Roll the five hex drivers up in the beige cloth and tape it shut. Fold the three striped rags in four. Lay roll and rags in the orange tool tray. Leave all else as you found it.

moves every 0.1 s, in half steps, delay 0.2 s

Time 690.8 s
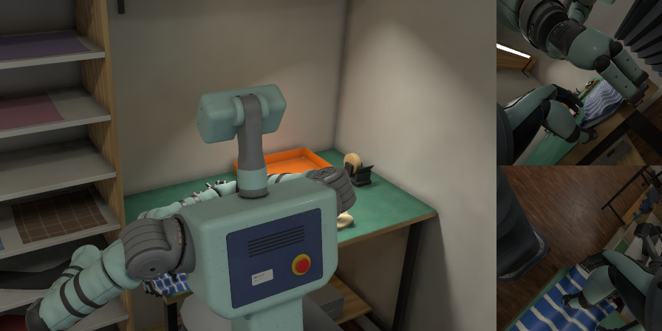C526 R450750564550582527428557460045t513511604i518568605m503568605e506693600 L440750582554579529431561462044t513489605i518432605m503432606e396716492

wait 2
Rt500503500i500497500m500497500 Lt500498500i500503500m500503500
Rt500505500i500495500m500495500 Lt500495500i500505500m500506500
Rt500505500i500495500m500495500 Li500505500
Rt500504500i500495500m500495500 Lt500501500i500505500m500506500
Rt500504500i500495500m500500499 Li500506500m500506500
Rt500504500i500501500m500501500 Li500506500m500506500
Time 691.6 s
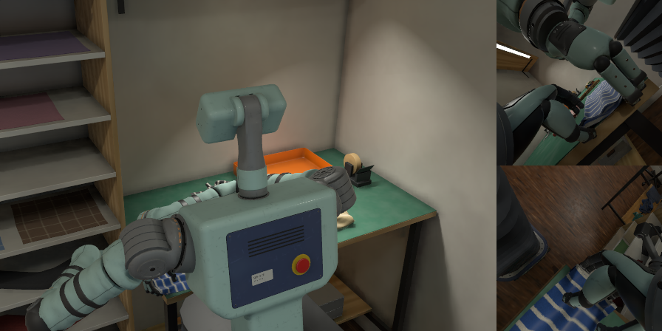C526 R450750564550582527428557460036t513515604i518564605m503564606e506693600 L440750582554579529431561462037t513488605i518437606m504438606e396716492

Rt500504500 Li500506500m500506500
Rt500504500i500501500 Li500506500m500506500
Rt500504500 Li500506500m500506500
Rt500504500 Li500506500m500506500
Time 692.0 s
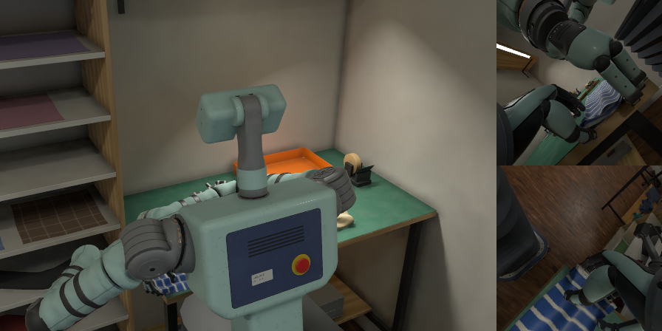C526 R450750564550582527428557460033t513519604i518564605m503565606e506693600 L440750582554579529431561462032t512489605i518444606m504445606e396716492

Rt500504500 Li500506500m500506500
Rt500504500 Li500506500m500506500
Li500507500m500506500
Rt499503500 Li500507499m500506499
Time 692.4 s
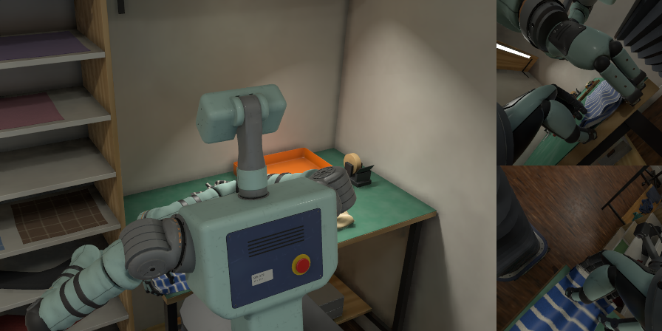C526 R450750564550582527428557460028t513524604i518564605m503565606e506693600 L440750582554579529431561462025t512489605i518451606m504453606e396716492

Rt499503500 Li500507498m500506499
Rt500503500 Lt500492499i500504499m500502499
Rt500504500 Lt501485498i499506498m500503498
Lt501485498
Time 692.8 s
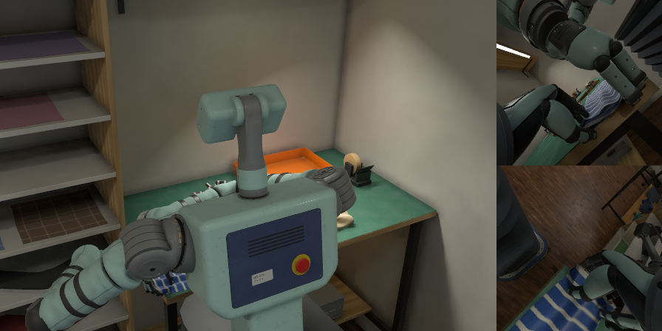C526 R450750564550582527428557460024t513528604i518564605m503565606e506693600 L440750582554579529431561462017t513489605i518460605m504460605e396716492

Rt500504500 Lt501489499m500502500
Rt500504500 Lt500490499i500502499m500502500
Rt500504500 Lt500490498m500502500
Rt500504500 Lt500488499i500501500m500502500
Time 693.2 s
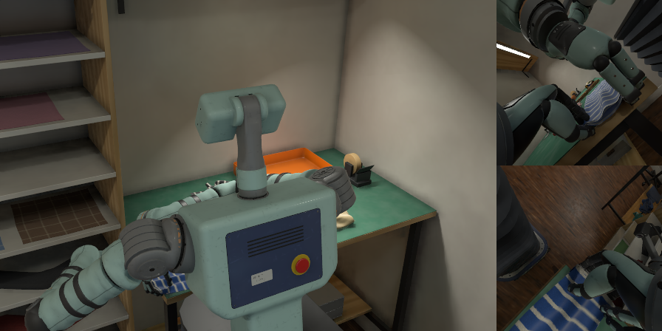C526 R450750564550582527428557460020t513532605i518564605m503565606e506693600 L440750582554579529431561462008t513484605i517465603m504462604e396716492

Rt500504500 Lt501488498i500501500
Rt500504500
Rt500505500 Lt501488498
Rt500504499i500497500m500498499
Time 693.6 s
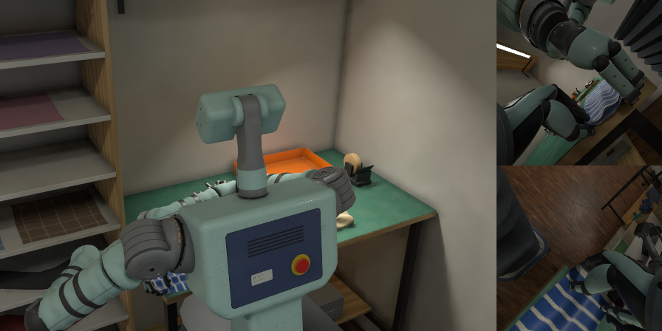C526 R450750564550582527428557460015t513536605i518564605m503565606e506693600 L440750582554579529431561462006t513483605i517466602m503464604e396716492

Rt501507497i500493499m500494499
Rt500507497
Ri500494499
Rt500502500
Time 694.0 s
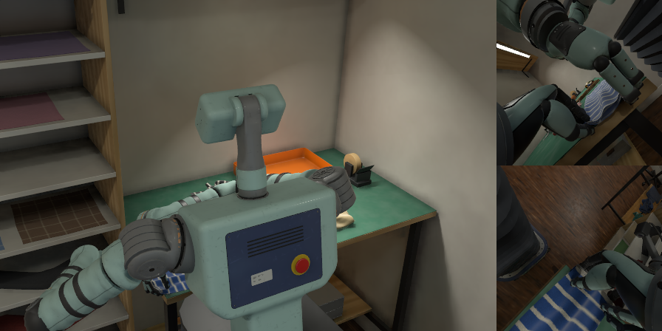C526 R450750564550582527428557460006t513543603i518561605m503563605e506693600 L440750582553579529431561462005t513483605i517466602m503464604e396716492

hold
hold
R504496501t500501500i499496500 Lt501488498m500501500
R503496500m500496499 L507494500t501487498i500501500
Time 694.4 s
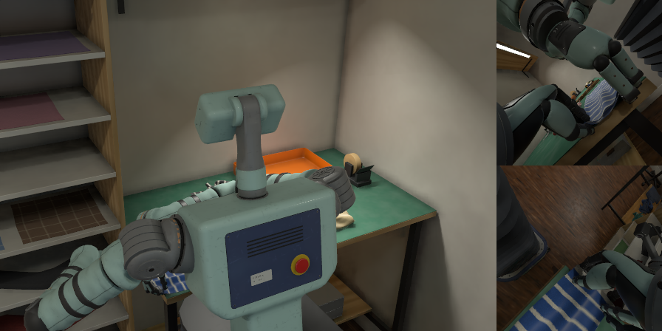C526 R450750564550582527428557460002t513546603i518559605m503562605e506693600 L440750582553579529431561462004t513482605i517466602m503464604e396716492

Rt500501499 L506494499t501486497i500502499m500501499
R503498500t500502499i500496499m500496499 L504496501t501485497
L504498501t501491498i500499500
R503496500i500496499 Lm500499500
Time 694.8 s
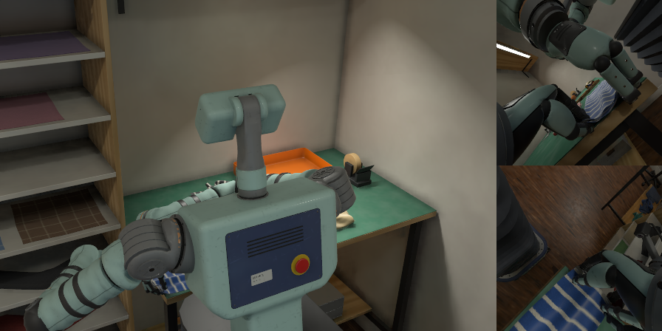C526 R450750564550582527428557460001t513546603i517559605m503561605e506693600 L439750582553579529431561462001t513480605i517467602m503465604e396716491

R501496498 L503496500
R501496498
R501496498 L501498498
Rt501504499i500496499m500499500
R500496497t501505498i500495499m500499500 L501496498t500491498m500501500
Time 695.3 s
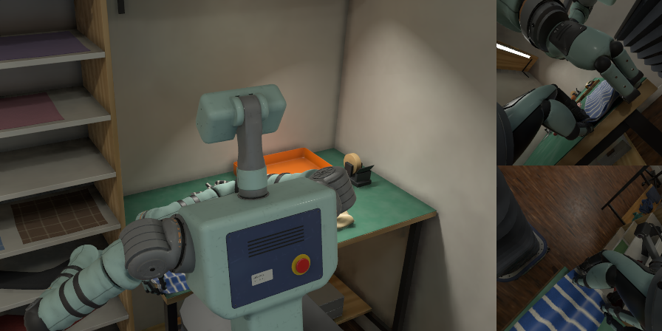C526 R449750564550582527428557460000t513546603i517558605m503558604e506692600 L439750582554579529431561462001t513479605i517467602m503464604e396716491

Rt501506498i500494499m500498500 L500496497t501490498i500501500
R500496497t501507497i500493498 Lt501489498
Ri500492498m500498499 Lt501488498i499503499m501501500
Rt501509496m500498499 L501496498t501488497m501502499
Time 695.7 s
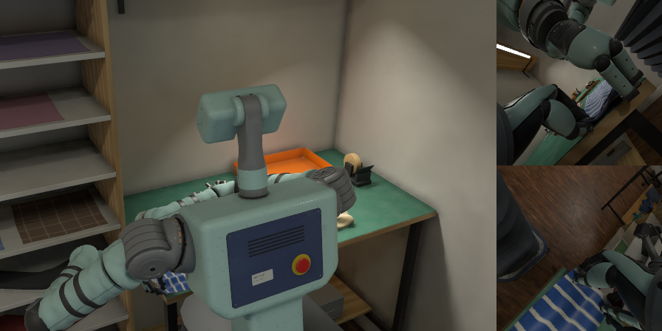C526 R449750563550582527428557460000t513546603i518557605m503556604e505692599 L439750581554579529431561462000t513478604i518465603m503464604e396716491

Rt501510496i499491498 Lt501487496i499506497
Rt501511495i499490497m500497499 Lt501486496i499507497m500503498
Lt501485495
Lt502484495i498507496m500503498
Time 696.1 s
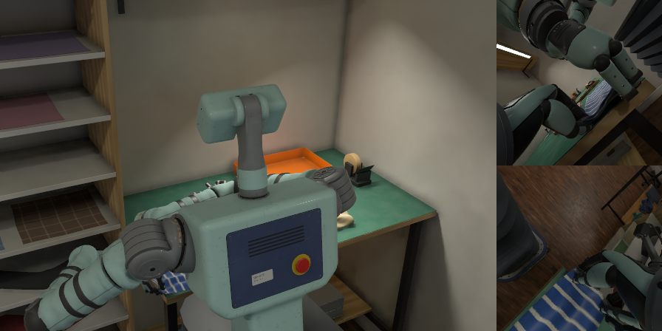C526 R449750563550582527428557460000t513547602i518557605m503556604e505692599 L439750581554579529431561462000t513476605i517464603m504464604e395716491

Lt502484495
hold
hold
hold
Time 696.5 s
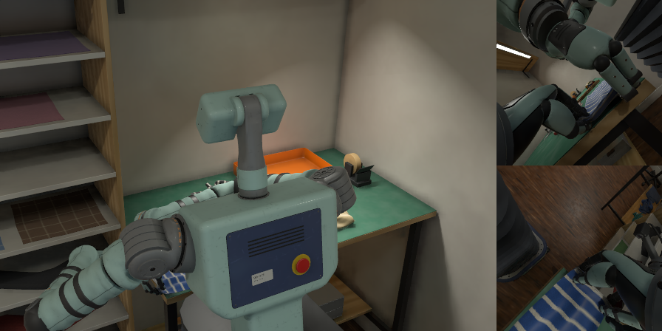C526 R449750563550582527428557460000t513547602i518557605m503556604e505692599 L439750581554579529431561462000t512474604i519464603m504464604e395716491

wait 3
Lm500504498
R503494500 L503494500
R502488501498500506500e509508504 L503488500499500502500
R507478505495500511500 L508480503499500504500
R516468512491500516500 L517468510497500508500
R527460517488500521500 L527460514496500509500
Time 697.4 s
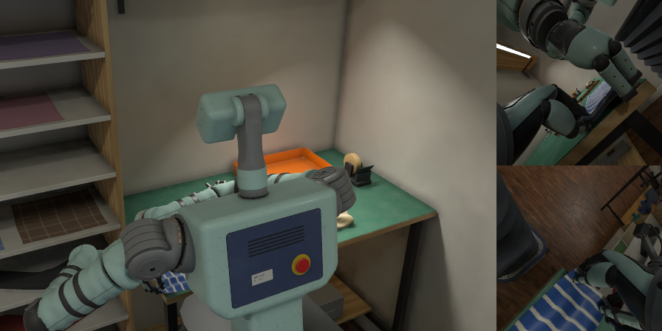C526 R449748563548584526427554460000t513547602i518557605m503556604e507693601 L439748581553580529430561462000t512474604i519464603m504464604e395715491

R537454521488500524500 L536454518496500509500
R544450521488500524500 L541450522494500508500
R547448524488500521500 L545446522495500507500e483468542
R550444526487500518500 L547442524498500506500e485466546
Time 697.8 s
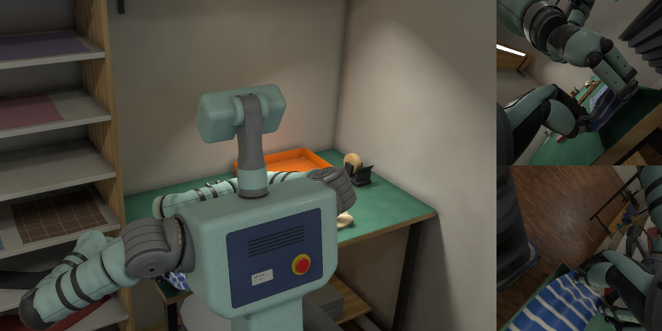C526 R453741567535591520420540456000t513547602i518557605m503556604e517693609 L444741584548583527427555460000t512474604i519464603m504464604e392711495

R550442526487500518500 L547442524498500506500e488466548
R549442525490500517500 L545442522497500505500
R547444524491500516500 L545444522498500503500
R541452522491500513500 L541452519498500503500
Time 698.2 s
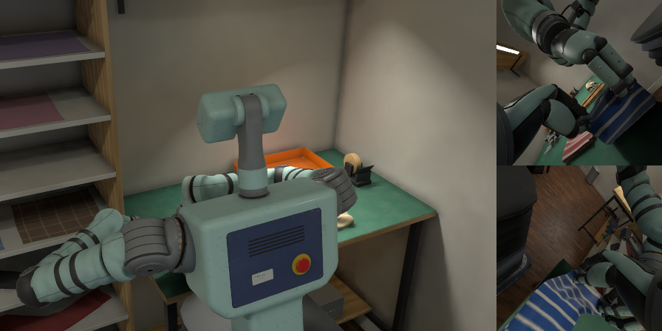C526 R464728573518598510414521453000t513547602i518557605m503556604e538692619 L454728590543587524424550458000t512474604i519464603m504464604e388701507

R531464515493500510500 L530462514
R519478508495500507500 L517476507
R508490503 L507490500502500501500
L501496498
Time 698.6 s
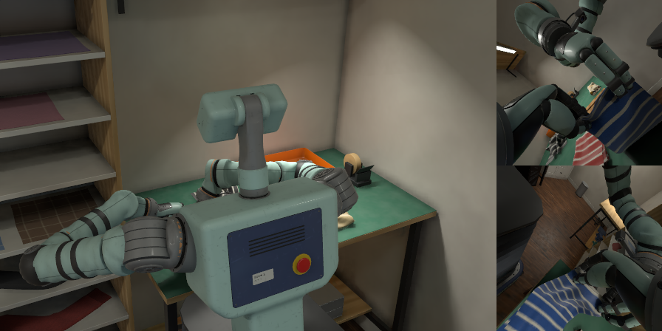C526 R472719577508600505413509452000t513547602i518557605m503555604e550691622 L462719594542588523423547457000t512474604i519464603m504464604e388696514

hold
hold
R510488503498500503500e513506499 L512488504
R521478508495500507500e532506500 L521478508499500502500
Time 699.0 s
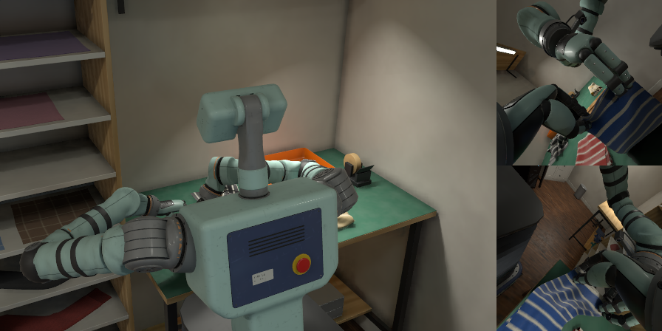C526 R472719577508600504413509452000t513547602i518557605m503555604e550690622 L462719595541588523423547457000t512474604i519464603m504464604e387696515

R534466517494500513500e555502502 L533466516498500503500
R545454522491500516500e574498499 L544454521498500503500
R551450524489500519500e585496494 L549448525498500503500
R553446525489500519500e587494491 L550442526498500503500
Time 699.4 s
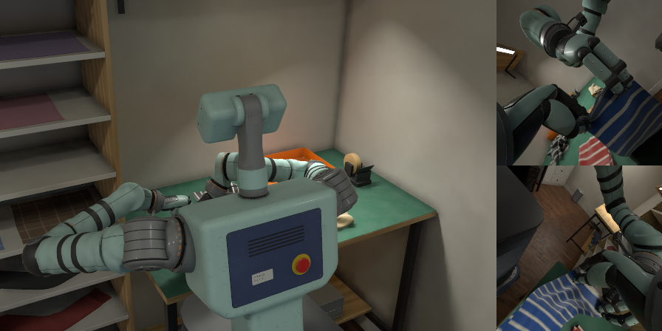C526 R477713580500600500412500452000t513547602i518557605m503556604e561691622 L467714597540589522422546457000t512474604i519464603m504464604e389691523

R550446526489500519500 L549442525498500503500
R546442525490498517500 L544440524
R539438525491498513500 L537438521500500503500
R530434524494500508500 L528432520
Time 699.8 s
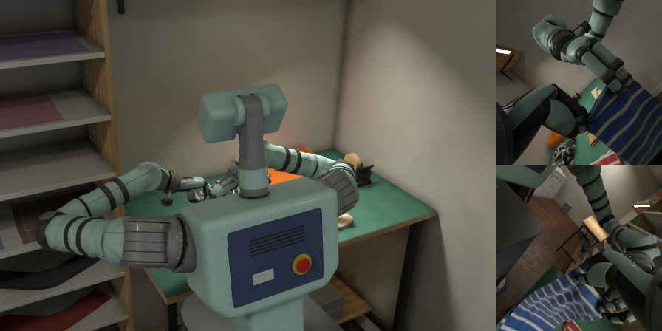C526 R488701586485599492414483453000t513547602i518557605m503556604e580688619 L478702603538590520421543456000t512474604i519464603m504464604e393682535

R520434524495500507500 L518434523
R508440527497500505500 L509440529
R495450535 L495450535
R484460543 L484458540
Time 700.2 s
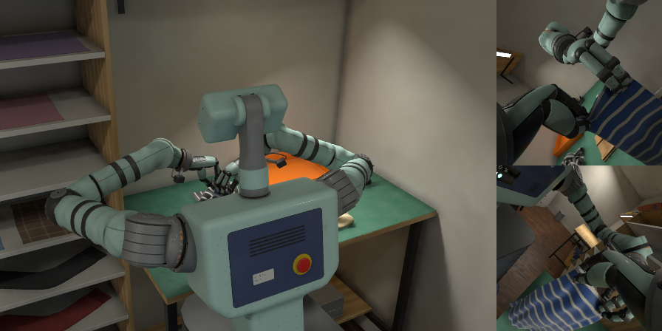C526 R493688591478597488415475453000t513547602i518557605m503555604e586681619 L483688609537591520420542456000t512474604i519464603m504464604e397673543

R478468545 L478466545500500500500
R472472546 L474472548
R468480548501500498500 L468480548500500503500
R465486549503500495500 L465488549499500504500
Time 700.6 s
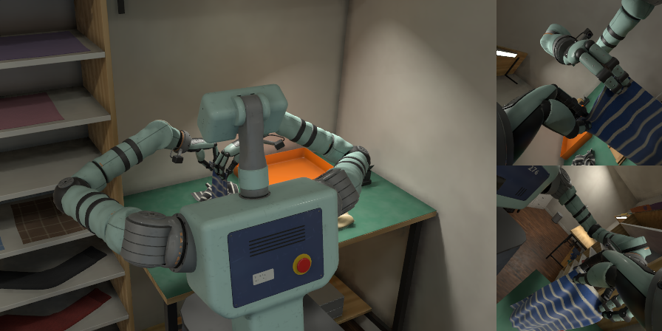C526 R490680602478597487415475453000t513547602i518557605m503555604e580677622 L480680619537591519420542456000t512474604i519464603m504464604e401669548

R463492545 L465492549499498504500
R466494542504502498500 L467492543499498504500
R474496533504502498500 L474494533
R483496520504500498500 L483496520500500503500
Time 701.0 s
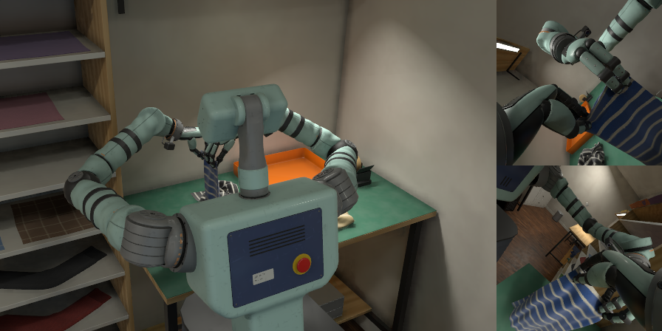C526 R482678613481597488415478453000t513547602i518557605m503555604e571674624 L472678630535592518419539456000t512474604i519464603m504464604e407668553

R490496507 L493496507
hold
hold
hold
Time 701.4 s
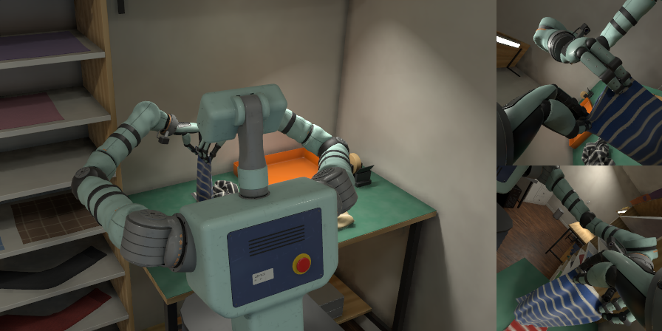C526 R479677617482598490415479452000t513547602i518557605m503555604e568673625 L469677635533593517418538456000t512474604i519464603m504464604e408667554

hold
hold
L500498497
R500496497
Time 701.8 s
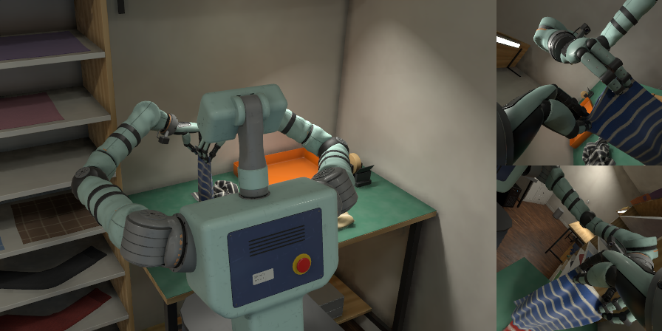C526 R479677617482598490414479452000t513547602i518557605m503555604e568674625 L469677635533593518419538456000t512474604i519464603m504464604e408667554

L498498496
hold
L500496497
hold
